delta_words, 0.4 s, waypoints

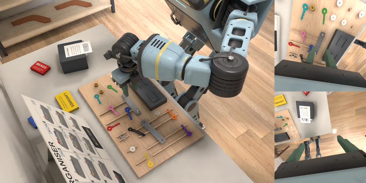R -234 520 1019, 0 100 0, -55 0 84, 110. L -48 766 628, 1 100 0, 75 -1 66, 31. Base. Camera 860, -2 78 63, 100 3 0

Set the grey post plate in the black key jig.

R right 0 L left 3 down 23 cw 8 B500500500
